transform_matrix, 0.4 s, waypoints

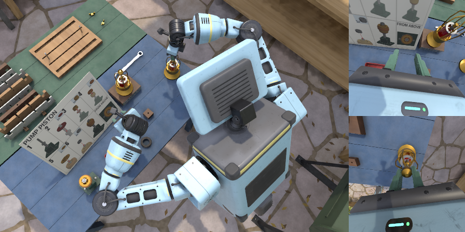R 581 -113 185, 0 0 -100, 48 -88 0, 25. L 498 293 186, 62 6 -79, 10 -99 1, 42. Base. Camera 81 428 1407, 20 -26 -95, -66 -75 7
right matrix: 0.878 0.479 -0.001 0.581 0.479 -0.878 -0.001 -0.113 -0.002 0.000 -1.000 0.185; gripper: 0.025
left matrix: 0.781 0.102 0.616 0.498 0.085 -0.995 0.057 0.293 0.618 0.007 -0.786 0.186; gripper: 0.042
base: 0.000 0.000 0.000

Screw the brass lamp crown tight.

right matrix: 0.917 -0.398 -0.002 0.583 -0.398 -0.917 0.000 -0.112 -0.002 0.001 -1.000 0.180; gripper: 0.017
left matrix: 0.782 0.102 0.615 0.499 0.085 -0.995 0.057 0.293 0.618 0.007 -0.786 0.186
